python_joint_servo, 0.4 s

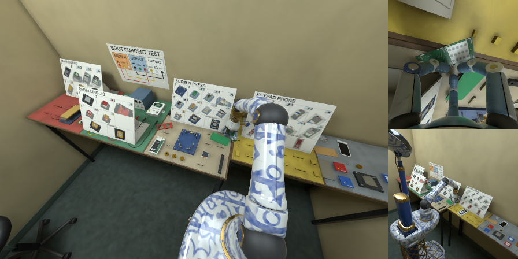R joints -3 54 8 75 -5 55 -152, 601 87 9, -8 3 -100, -95 29 9, 19, tips 0 -17 132, 15 9 132, -15 9 133. Torso joints 528. Base. Camera 14 172 726, 62 17 -77, 27 -96 0
arm.servo_j([-0.059, 0.945, 0.138, 1.312, -0.088, 0.969, -2.646])
arm.gripper.move(0.019)
arm.move_thumb(0.000, -0.017, 0.132)
arm.move_index(0.015, 0.009, 0.132)
arm.move_middle(-0.015, 0.009, 0.133)
torso.move(0.528)
base.move(0.000, 0.000, 0.000)

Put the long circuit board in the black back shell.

arm.servo_j([-0.086, 0.932, 0.083, 1.317, -0.056, 0.968, -2.610])
arm.gripper.move(0.053)
arm.move_thumb(0.000, -0.035, 0.136)
arm.move_index(0.030, 0.018, 0.136)
arm.move_middle(-0.030, 0.017, 0.136)
